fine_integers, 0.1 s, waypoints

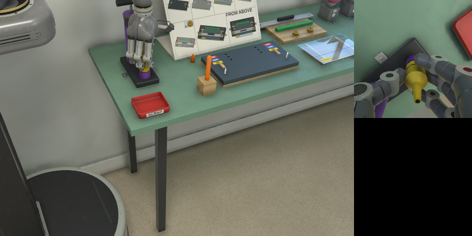R 460 48 89, 0 -1 -100, -71 -70 0, 28, tips 0 -21 175, 30 10 174, 0 30 179, -30 10 174. Base. Camera 27 -953 792, 37 65 -67, 88 -47 3
45963,4798,8891,28915,-12133,18,2804,0,-2144,17504,3034,1032,17376,0,2991,17894,-3034,1033,17377,0,0,0

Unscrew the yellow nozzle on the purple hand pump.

45693,4716,8891,28887,-12419,32,3140,0,-2344,17504,3034,1332,17376,0,3291,17894,-3034,1333,17377,30,0,-1
